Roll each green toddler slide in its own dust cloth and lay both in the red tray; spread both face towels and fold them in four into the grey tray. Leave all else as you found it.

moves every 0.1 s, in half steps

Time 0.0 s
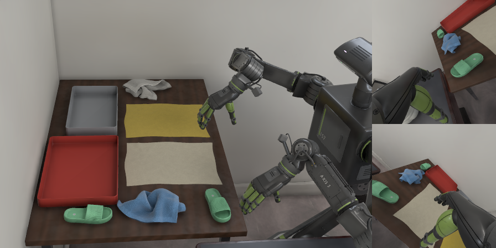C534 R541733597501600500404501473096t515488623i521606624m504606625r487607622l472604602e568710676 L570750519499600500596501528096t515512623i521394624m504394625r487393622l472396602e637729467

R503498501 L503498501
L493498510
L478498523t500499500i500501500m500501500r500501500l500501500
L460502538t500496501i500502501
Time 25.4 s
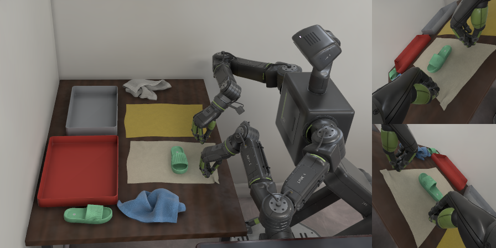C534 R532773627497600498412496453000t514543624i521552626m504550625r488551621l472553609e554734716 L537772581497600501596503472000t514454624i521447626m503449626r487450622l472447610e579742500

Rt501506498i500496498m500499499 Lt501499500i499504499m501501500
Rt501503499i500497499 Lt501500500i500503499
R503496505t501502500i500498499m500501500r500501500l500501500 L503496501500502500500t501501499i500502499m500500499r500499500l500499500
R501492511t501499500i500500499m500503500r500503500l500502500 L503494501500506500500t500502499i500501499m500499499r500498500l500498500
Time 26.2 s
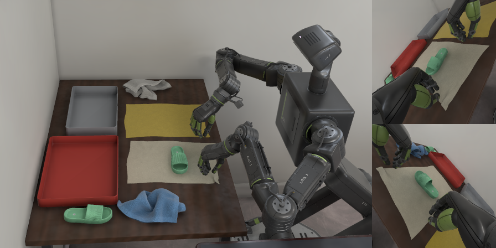C534 R532770633498600499411498454007t515536624i521558625m504558625r488558621l472560609e558731721 L537770581497600502592504460008t515465624i521442626m504442625r487442622l472440610e580741498

R500484529502502499500t500493500i500507500m500507500r500507500l500507500 L505492506500516500500t500506500i500493500m500493500r500493500l500493500
R500482529501502497500t500497500i500503500m500503500r500503500l500503500 L505492506500516500500i500497500m500496500r500496500l500496500
R501482530501502497500t500494500i500506500m500506500r500506500l500506500 L507494506500516500500t500506500i500494500m500494500r500494500l500494500
R499484531t500497500i500503500m500503500r500503500l501503500 L505494506501518502500t500503500i500497500
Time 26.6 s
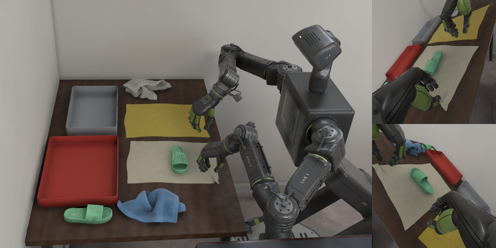C534 R531767639499600500411499455016t515531624i521563626m504563625r488563621l472565609e563729727 L538769583497600502587503451018t515470624i521437626m504437625r487436622l472434610e581741497

R501482530500502500500t500494500i500506500m500506500r500506500l501506500 L506494508500518500500t500505500i500495500m500495500r500495500l500495500
R501482530500504500500t500497500i500502500m500503500r500503500l500503500 L507494510500520500500
R501484530t500494500i500505500m500506500r500505500l500506500 L508496512500522500500t500506500i500495500m500495500r500495500l500495500
R499484531502502499500t500497500i500503500m500502500r500502500l500502500 L508496512500522500500t500504500m500497500
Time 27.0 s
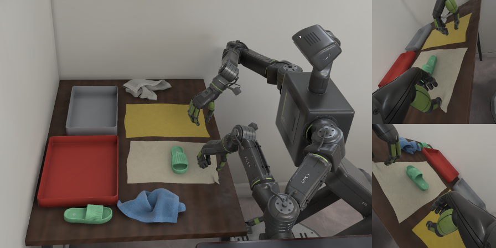C534 R531763647500600500410500457029t515525624i521569626m504569625r488570621l473572609e568727732 L539769585498600502577503436030t515476624i521431625m504430625r487430622l472428610e581740497

R501482530502504499500t500494500i500506500m500505500r500505500l500505500 L508494516501522502500t500505500i500495500m500495500r500495500l500495500
R501482530500504500500t500497500i500503500m500502500r500503500l500502500 L508494518501524502500
R501484530500504500500t500494500i500505500m500506500r500506500l500506500 L509496520500524500500t501505500i500495500m500495500r500495500l500495500
R501484530t500497500i500502500m500503500r500503500l500503500 L509496520500524500500r500497500
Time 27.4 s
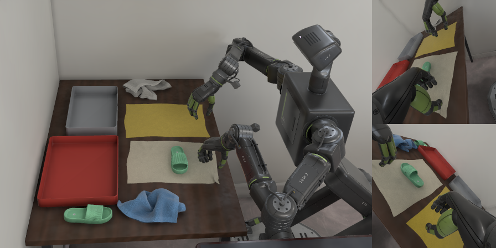C534 R531760654500600500408500460040t515520624i521574626m504574625r488575621l472577609e574725736 L541768589497600502565503424040t515481624i521425626m504425625r487425622l472422610e580740498

R501482530500502500500t500494500i500505500m500506500r500505500l500506500 L510498522502524499500t500505500i500495500m500495500r500495500l500495500
R502482532500504500500t500497500i500503500m500502500r500502500l500502500 L512498525502522499500m500497500r500497500l500497500
R502482534500504500500t500494500i500506500m500505500r500505500l500505500 L513498525500522500500t500505500i500495500m500495500r500495500l500496500
R501480535500504500500t501497500i500503500m500502500r500503500l500502500 L513496525500524500500i500497500m500497500r500497500
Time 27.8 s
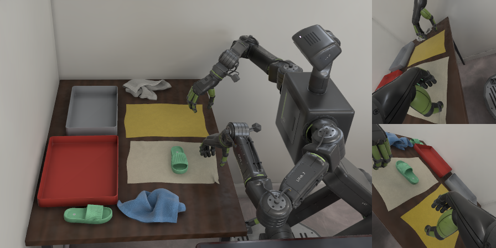C534 R531756661500600500408500462050t514514624i521579626m504579625r488579621l472582609e581724740 L543768595498600503550503413051t515486624i521420626m504420625r487420622l472417610e577741501

R503480536t501494500i500505500m500506500r500506500l501504500 L513496525500524500500t500505500i500495500m500495500r500495500l500495499
R504478538500504500500t500497500i500503500m500503500r500503500l500503500 L515498524500522500500i500497500m500497500r500497500l501497500
R505476540500504500500t500495500i500505500m500505500r500505500l501503500 L520500524503524501500t500505500i500495500m500496500r500495500e488500512
R508474541500504500500t500497500l500503500 L522502525503528501500t500503500i500498500r500497500l500498500
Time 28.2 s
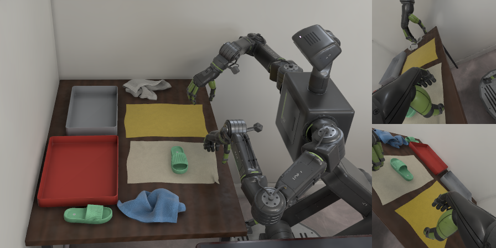C534 R531753669500600500407500464058t515510624i521583626m504583625r488584621l473585609e590722743 L546768600498600504536504407059t515490624i521416626m504416625r487415622l473414610e573741504

R512470545500506500500t500495500i500505500m500505500r500505500l500503500 L527504525503530501500t500504500i500496500m500496500r500496500l500498500
R516470550502506499500t500497500i500503500l500503500 L531508525502528499500l500497499
R516474543502504499500t500497500i500503500m501503500r500503500l500501500 L530508522502524499500t500504500i500496500m500497500r500497500l500497499
R512478532500504500500t500498500l500503499 L525506515503518501500m500498500l500498499
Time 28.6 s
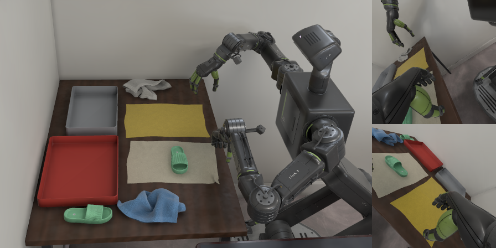C534 R534747679500600500405500468067t515506624i521588626m504588625r487589621l473589609e600721746 L552770605499600505515505401067t515494624i521412626m504412625r487411622l473412610e571743508

R508486516m500501500 L515502509503510501500
L505500502500504500500
hold
hold
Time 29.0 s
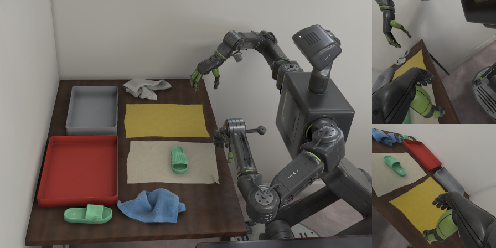C534 R534745681500600499405500469070t515505624i521589626m504589625r487589621l473592608e602721747 L554770607499600505510505401070t515496624i521410626m504411625r487410622l473412610e570744509

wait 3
L501500497
hold
R501496497
hold
R501498497
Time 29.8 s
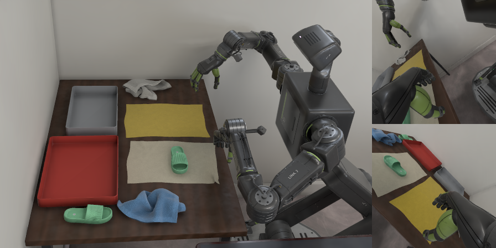C534 R534745681500600499405500469070t515505624i521589626m504589625r487589621l473592608e602721746 L554770607499600505510505401070t515496624i521410626m504411625r487410622l473412610e570744509

B503500500
B513500501
B525500501
B532500501
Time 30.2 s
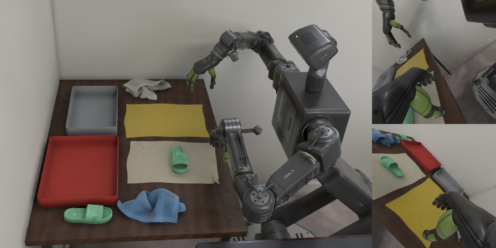C534 R528745680499600499405499469070t515505624i521589626m504589625r487589621l473592608e597721746 L547770606499600505511505401070t515496624i521410626m504411625r487410622l473412610e565744508

R489502496 B527500501
B513500501
R513492499501500502500
hold
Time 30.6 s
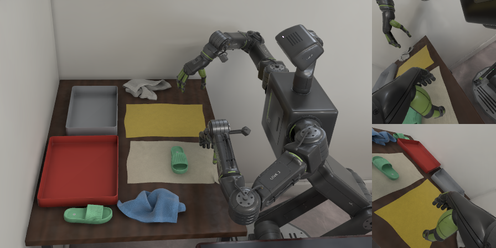C534 R522745679500600500405500468070t515505624i521589626m504589625r487589621l473592608e589720745 L541770605499600505511505401070t515496624i521410626m504411625r487410622l473412610e558744507

hold
hold
hold
hold
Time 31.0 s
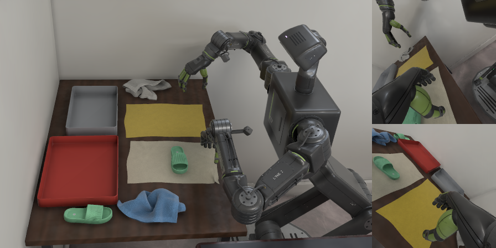C534 R522745679500600500405500468070t515505624i521589626m504589625r487589621l473592608e589721745 L542770605499600505511505401070t515496624i521410626m504411625r487410622l473412610e558744507

R502498499
hold
hold
L502506499
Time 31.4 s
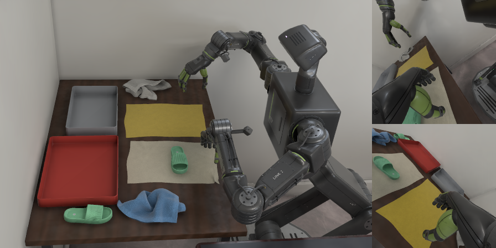C534 R522745680500600500405500468070t515505624i521589626m504589625r487589621l473592608e589721745 L542770605499600505511505401070t515496624i521410626m504411625r487410622l473412610e558744507

L502516499
L502524499
L504528498
L504524498
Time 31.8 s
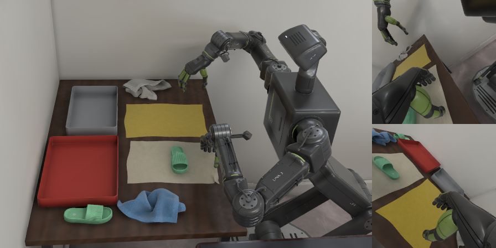C534 R522745680500600500405500468070t515505624i521589626m504589625r487589621l473592608e589721745 L542776605499600505511505401070t515496624i521410626m504411625r487410622l473412610e559747507

L502518499
L501514497
L501512497
L502508499
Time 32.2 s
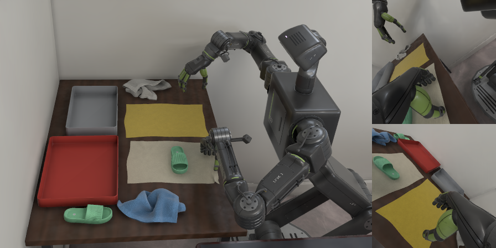C534 R522745680500600500405500468070t515505624i521589626m504589625r487589621l473592608e589721745 L542779605499600505511505401070t515496624i521410626m504411625r487410622l473412610e561749507

hold
L499504498t501499501
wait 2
L501504497
Lt501498500
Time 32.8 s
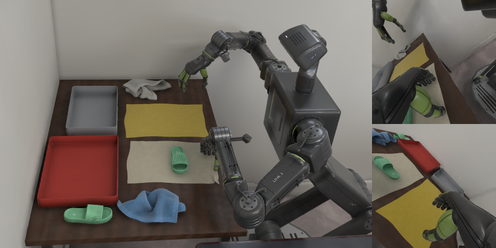C534 R522745680500600500405500468070t515505624i521589626m504589625r487589621l473592608e589721745 L542779605499600504511505401071t515496625i521410626m504411625r487410622l473412610e560748507

L501506497497500499500
L501506497495500498500
hold
L502504499500500500500
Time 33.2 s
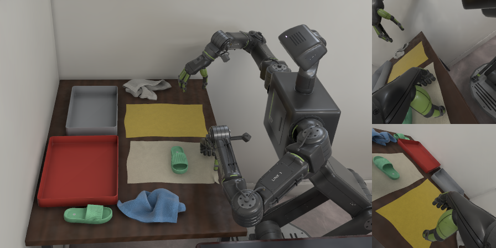C534 R522745680500600500405500468070t515505624i521589626m504589625r487589621l473592608e589721745 L542779605500600501511501401070t515496624i521410626m504411625r487410622l473412610e559748508

hold
hold
Lt500496500i499501500m500501500r500505500l499501500
Lt500492500i499503500m500502500
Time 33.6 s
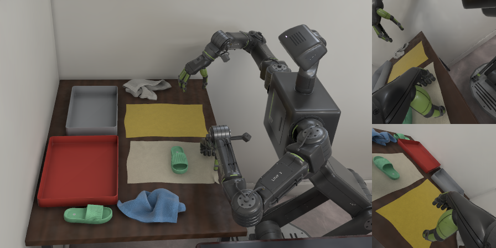C534 R522745680500600500405500468070t515505624i521589626m504589625r487589621l473592608e589721745 L542779605500600501511501401069t515495624i521411626m504411625r487413622l473415610e559748509

Lt500489500i500505500m500503500
Lm500503500r500503500l499499499
Lt501488500i500505500m500504500r500504500l499500498
Lt501492500m500504500r500505500l499501498
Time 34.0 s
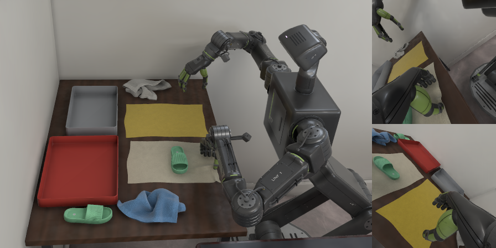C534 R522745680500600500405500468070t515505624i521589626m504589625r487589621l473592608e589721745 L542779605500600501511501401056t514487624i521417626m504416625r487418622l473418611e559748509

Lt501495500i500503500m500504500r500504500l500502498
Li500502500m500504500r500504500l500503499
Lm500502500l500502500
Lt501500500i500500499r500499500l500499500
Li500501500l500497500
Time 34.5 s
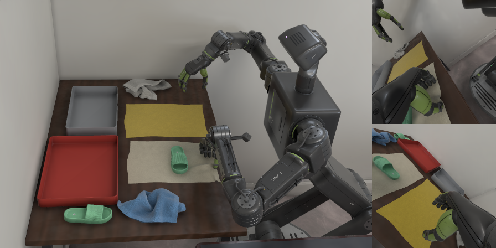C534 R522745680500600500405500468070t515505624i521589626m504589625r487589621l473592608e589721745 L542779605500600501511501401052t515486624i521419625m504419625r487421622l472420609e559748509

Lt500501500r500497500l500497500
L502504499504502500500t501496500i500502500m500501500r500504500l500504500
Lt501490499i500505499m500503499
L501504497502500499500t502480497i500509499m500505499
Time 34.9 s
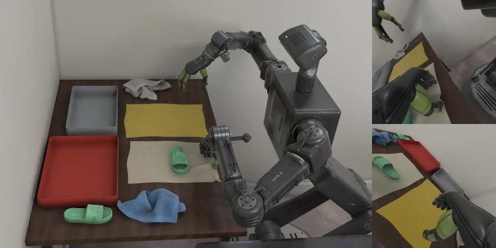C534 R522745680500600500405500468070t515505624i521589626m504589625r487589621l473592608e589721745 L542779605499600502510502401045t515483624i521423625m504421625r487424622l472422609e559748508

Lt503470493i500514498m500508499r500503500l500502500
Lt503472492i500515498m500509499r500504500l500504500
Lt501486496m500508499r500506500l500506500
Lt499501502i500504500m500506500r500508500l500508500
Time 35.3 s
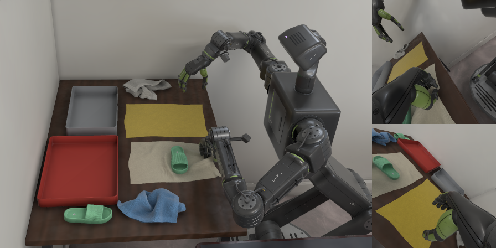C534 R522745680500600500405500468070t515505624i521589626m504589625r487589621l473592608e589721745 L542780605500600503511503401004t518454617i521439623m504432623r487429622l472428609e559748508

Lt498508505i500499501r500508500l500507500
Lt499509504i500498501r500504500
L501500497503500501500t499511503i500495501m500498501r500499500l500499500
Lt499512503i500494502r500496500l500497500
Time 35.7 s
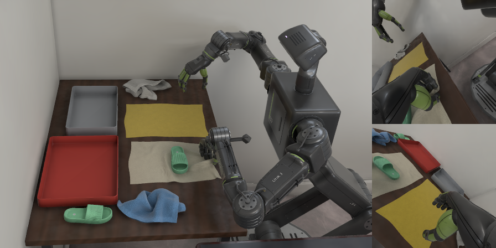C534 R522745680500600500405500468070t515505624i521589626m504589625r487589621l473592608e589721745 L542780605500600503511503401013t516463622i521437624m504433624r487435622l472433609e560749508

Lt499512503i500494502l500496500
L501500497i500498501m500501501r500499500l500499500
L501502497t499509502
Lt500501500i500502499m500499500r500505500l500505500
L501502497502500499500t500492498i500506499m500501499r500506500l500506500
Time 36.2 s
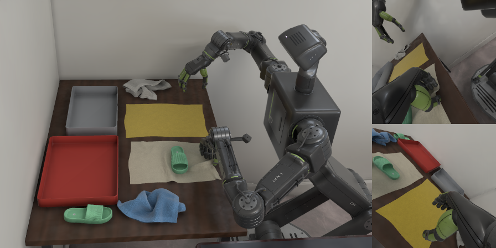C534 R522745680500600500405500468070t515505624i521589626m504589625r487589621l473592608e589721745 L542779606499600504511504401022t515470623i521433625m504433625r487433622l472431609e560748508

Lt502482494i500511497m500504498
Lt503472489i499515496m500508498
Lt503477490i499512496m500507498
L501498497503500501500t502484492i500510496m500506498r500502500l500502500
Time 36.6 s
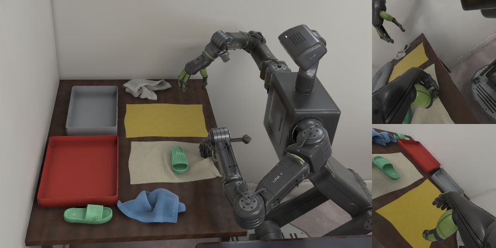C534 R522745680500600500405500468070t515505624i521589626m504589625r487589621l473592608e589721745 L542780605500600505511505401000t516452618i520441623m504439623r487438622l472436609e560749507

Lt502485493i500513496m500504499r500503500l500503500
Lt502485493i500514495m501504499
Lr500503500l501503500
L500498500502500499500t503485492i499516494m500504499r500503500l501503500
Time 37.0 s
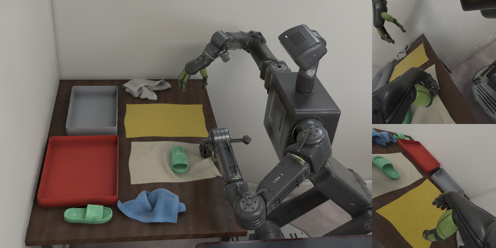C534 R522745680500600500405500468070t515505624i521589626m504589625r487589621l473592608e589721745 L542780605499600506511506401000t516449618i522441624m504441623r487441622l472439609e561749507

Lm500505499
L501498497503500501500t503485492
Lt503484492i498516494r500501500l500501500
Li498517493m500505498r500502500l500501500
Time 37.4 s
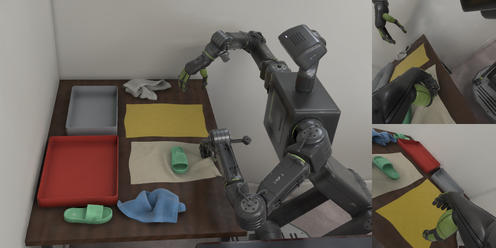C534 R522745680500600500405500468070t515505624i521589626m504589625r487589621l473592608e589721745 L542779605499600507511507401000t516449618i523441625m504443623r487443622l473441609e561749506

Lt503483491l500502500
Li497518493m500506498
hold
Lr500501500
Lt503483490i498519492l500501500
hold
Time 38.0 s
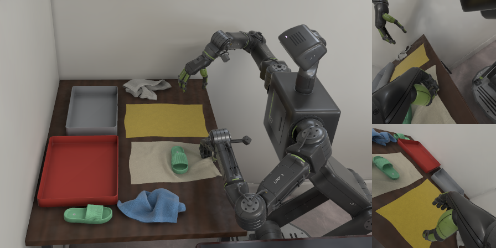C534 R522745680500600500405500468070t515505624i521589626m504589625r487589621l473592608e589721745 L542779605499600507511507401000t515448619i522441625m503444623r487446622l473444609e561749506

hold
L499490498
L497482499501500497500
L493472499502500495500
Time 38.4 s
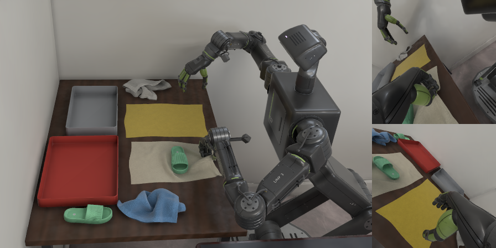C534 R522745680500600500405500468070t515505624i521589626m504589625r487589621l473592608e589721745 L541777605501600507511507401000t516448619i522441625m504444623r487446622l473444609e561748507

L490466498501500493500
L488464497501500493500
L483466497500500491500
L480468496500500491500
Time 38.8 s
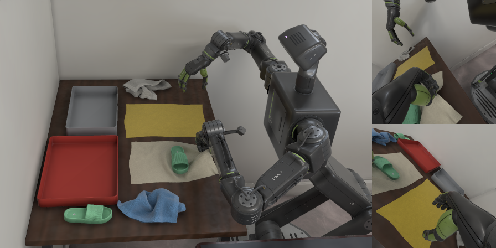C534 R522745680500600500405500468070t515505624i521589626m504589625r487589621l473592608e589721745 L538770605507599508511507401000t516448619i522441625m504444623r487446622l473444609e558745508

L477468497502500490500
L474470496501500488500
L472472497501500488500
L472476495501500488500
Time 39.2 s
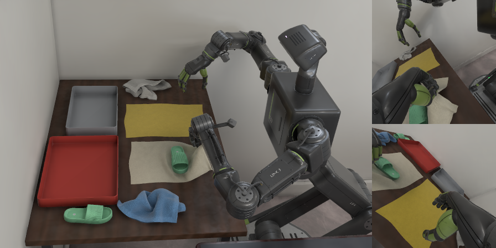C534 R522745680500600500405500468070t515505624i521589626m504589625r487589621l473592608e589721745 L533764605516598509512507401000t515448619i522441625m504444623r487446622l473444609e555742511

L470478496501500488500
L467480495502500486500
L467482495503500483500
L464484494502498481500
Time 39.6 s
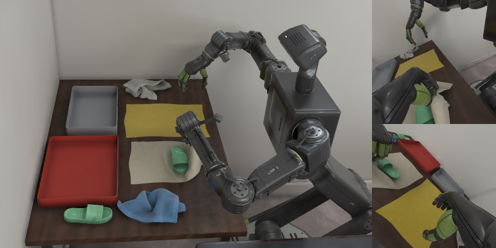C534 R522745680500600500405500468070t515505624i521589626m504589625r487589621l473592608e589721745 L527760604526596510512507401000t515449619i522441625m504444623r487446622l473444609e552741515

L464486494501500484500t504482490
L472490495500500487500
L480494496500500491500m501506498
L490496498500500496500r500501500
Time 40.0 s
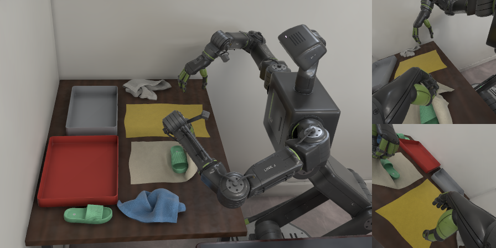C534 R522745680500600500405500468070t515505624i521589626m504589625r487589621l473592608e589721745 L520758604536593511513506401000t516448619i522441625m504444624r487446622l473444609e549740519

L499496498l500501500
Li498519492
hold
hold
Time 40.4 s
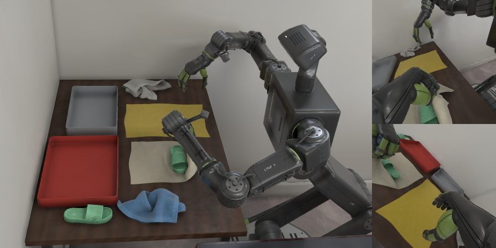C534 R522745680500600500405500468070t515505624i521589626m504589625r487589621l473592608e589721745 L520758604536593511513506401000t517448619i524442625m504444624r487447622l473445609e548740520

Lt503481490
hold
Lt502481489m500506497r500501500
Li495519492l500501500
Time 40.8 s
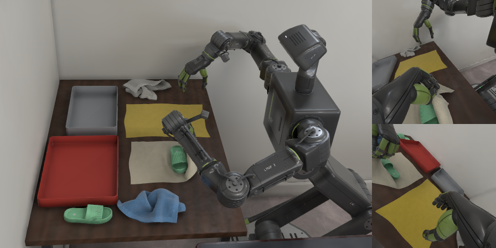C534 R522745680500600500405500468070t515505624i521589626m504589625r487589621l473592608e589721745 L520758604536593511513506401000t517448619i525442625m504444624r487447622l473445609e548740520

hold
Lt503481489i496520492
Lm501506497
hold
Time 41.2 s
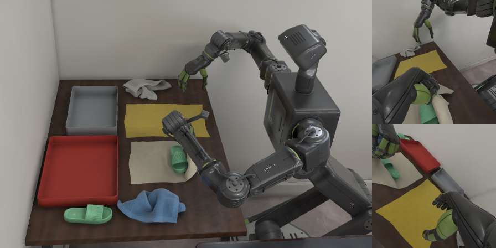C534 R522745680500600500405500468070t515505624i521589626m504589625r487589621l473592608e589721745 L520758604536593511513506401000t516448620i525442626m504445624r487447622l473446609e548740520

hold
L492500497502500495500r500501500
L481502498502500490500
L472504497501500488500e488496521
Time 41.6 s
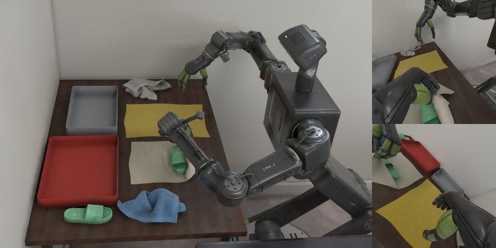C534 R522745680500600500405500468070t515505624i521589626m504589625r487589621l473592608e589721745 L517758604541591512513507401000t517448620i525442626m504445624r487448622l473446609e548741521

L466506498501500484500e484490527
L465508496502500481500e484494532
L464510494503500483500m501506497e484500536
L464514494501500484500
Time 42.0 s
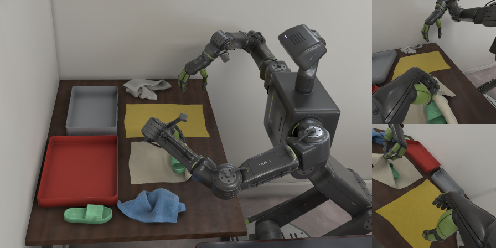C534 R522745680500600500405500468070t515505624i521589626m504589625r487589621l473592608e589720745 L510760603551585513514507401000t517448620i525443626m504445624r487448622l473446609e544739528

L467514495500500485500
L467516495500500487500
L469520494501498488500
L472522495501498488500
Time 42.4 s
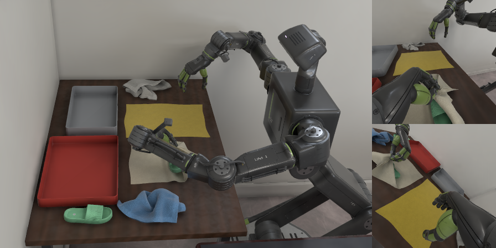C534 R522745680500600500405500468070t515505624i521589626m504589625r487589621l473592608e589720745 L503764602561578514515506401000t517448620i525443626m504445624r487448622l473446609e541739537

L473524495501500488500
L476526496500500491500
L480528496501500493500m500507497
L488524497502500495500
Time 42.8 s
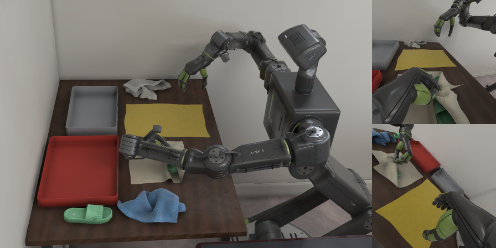C534 R522745680500600500405500468070t515505624i521589626m504589625r487589621l473592608e589720745 L497770602567573515516506401000t517448620i525443626m504445624r487448622l473446609e538738549

L494522496500500496500
Lt502480488
L501512497l500501500
hold
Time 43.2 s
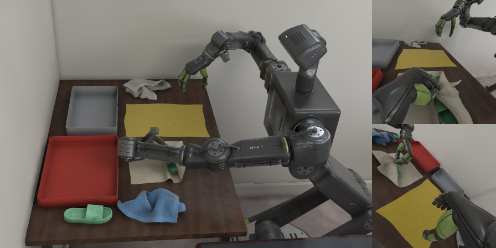C534 R522745680500600500405500468070t515505624i521589626m504589625r487589621l473592608e589720745 L497771602568571516516506401000t517448620i525443625m504445625r487448622l472446609e537736556

hold
hold
L503508497t502483490i495518493m501506497l500499500
L503504497t500495498i495511496m500502499r500497500l500496500
L503500497498500501500t498511503i496503499m500498500r500494500l500494500
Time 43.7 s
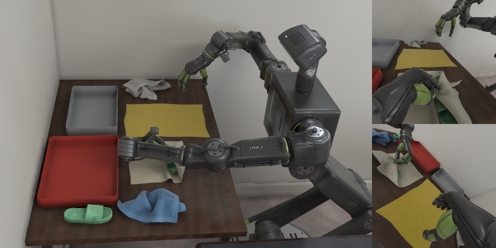C534 R522745680500600500405500468070t515505624i521589626m504589625r487589621l473592608e589721745 L497771602568571515516506401000t517448620i525442626m504445625r487448622l472446609e537736555

L501500497t498519505i497497500m500494501r501492499l499491500
L501500497t499522505i497496500m500493501r500493500l500493500
L504498498t499522504i498495499m500493500r500494500l500494500
L504496498t500509501i499495500r500495500l501496500
